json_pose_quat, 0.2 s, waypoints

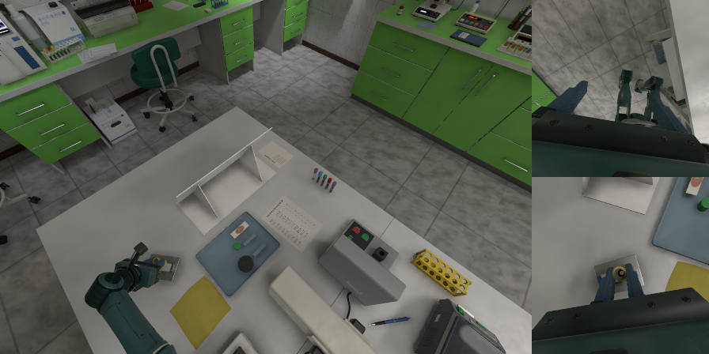R 458 -362 97, 48 -16 -87, -30 -95 1, 19. L 326 243 314, 0 0 -100, 0 -100 0, 110. Base. Camera 257 -692 860, 55 -7 -84, -10 -99 1
{"right": {"position": [0.458, -0.362, 0.097], "rotation": [0.042, 0.955, -0.146, 0.256], "gripper": 0.019}, "left": {"position": [0.326, 0.243, 0.314], "rotation": [0.000, 1.000, 0.000, 0.000], "gripper": 0.110}, "base": [0.000, 0.000, 0.000]}

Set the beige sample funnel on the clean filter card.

{"right": {"position": [0.457, -0.350, 0.092], "rotation": [0.038, 0.956, -0.137, 0.255], "gripper": 0.011}, "left": {"position": [0.326, 0.243, 0.313]}}
